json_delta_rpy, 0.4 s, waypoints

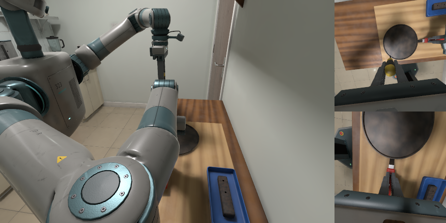R 496 -195 73, 0 0 -100, 97 -26 0, 8. L 510 80 265, 0 0 -100, -24 -97 0, 29. Base. Camera 455 -623 505, 9 87 -49, 99 -12 -2

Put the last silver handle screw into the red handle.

{"right": {"position": {"x": -0.2, "y": -0.8, "z": -6.6}, "rotation": {"roll": 0.0, "pitch": -0.1, "yaw": 0.0}, "grip": 0.00}, "left": {"position": {"x": -0.2, "y": 0.2, "z": 0.3}, "grip": 0.00}, "base": {"forward": -0.1, "left": -0.1, "turn_left": 0.0}}
